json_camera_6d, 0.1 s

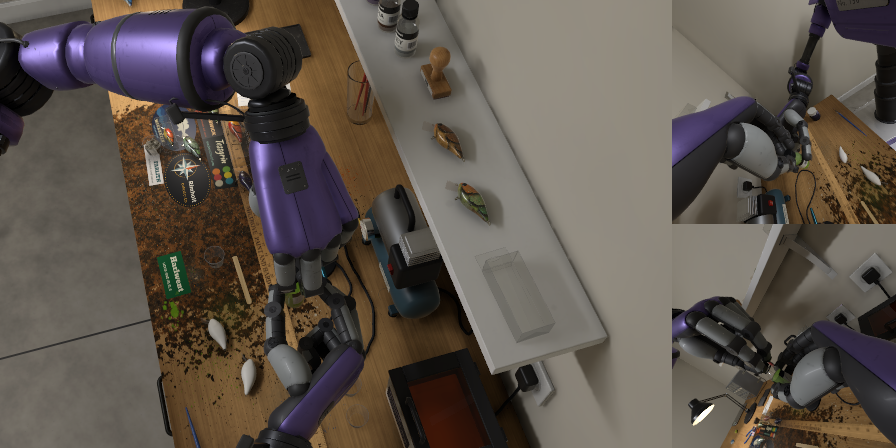R -67 111 1235, -35 -81 48, 94 -30 19, 26, tips 26 54 217, 42 106 220, 10 107 219, -18 75 98, -39 73 89. L -71 69 1178, 1 53 85, -33 -80 51, 13, tips 26 -61 218, 41 -100 219, 11 -99 219, -18 -75 98, -39 -73 89. Camera 1366, 1 -51 -86
{"right": {"position": [-0.067, 0.111, 1.235], "rotation": [0.009, -0.511, -0.859, 0.935, -0.300, 0.189], "gripper": 0.026, "thumb": [0.026, 0.054, 0.217], "index": [0.042, 0.106, 0.220], "middle": [0.010, 0.107, 0.219], "ring": [-0.018, 0.075, 0.098], "little": [-0.039, 0.073, 0.089]}, "left": {"position": [-0.071, 0.069, 1.178], "rotation": [-0.944, 0.282, -0.171, -0.330, -0.797, 0.506], "gripper": 0.013, "thumb": [0.026, -0.061, 0.218], "index": [0.041, -0.100, 0.219], "middle": [0.011, -0.099, 0.219], "ring": [-0.018, -0.075, 0.098], "little": [-0.039, -0.073, 0.089]}}

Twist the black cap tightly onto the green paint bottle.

{"right": {"position": [-0.067, 0.111, 1.235], "rotation": [0.011, -0.510, -0.860, 0.934, -0.302, 0.191], "gripper": 0.012, "thumb": [0.032, 0.084, 0.207], "index": [0.039, 0.090, 0.215], "middle": [0.010, 0.095, 0.215], "ring": [-0.017, 0.075, 0.098], "little": [-0.038, 0.073, 0.089]}, "left": {"position": [-0.071, 0.070, 1.181], "rotation": [-0.996, 0.071, -0.060, -0.092, -0.842, 0.532], "gripper": 0.000, "thumb": [0.027, -0.077, 0.213], "index": [0.040, -0.092, 0.216], "middle": [0.011, -0.092, 0.217], "ring": [-0.018, -0.075, 0.098], "little": [-0.038, -0.073, 0.089]}}
